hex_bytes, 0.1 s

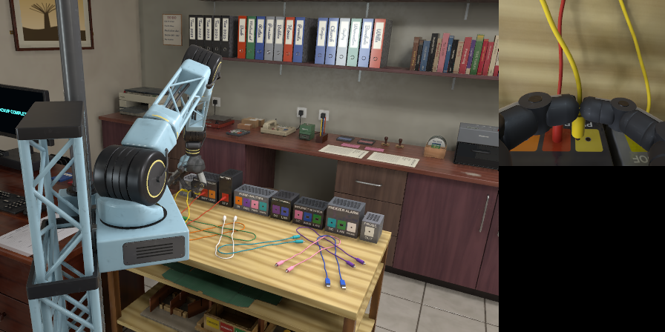R -236 691 1746, -5 100 6, -90 -7 42, 0, tips 0 -15 157, 30 108 169, 0 8 159, -30 107 170. Base. Camera 1565, 1 31 95, 100 -4 0

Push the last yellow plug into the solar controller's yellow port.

7D982E850800800800FFF800800800800800800800800800800800800800800800
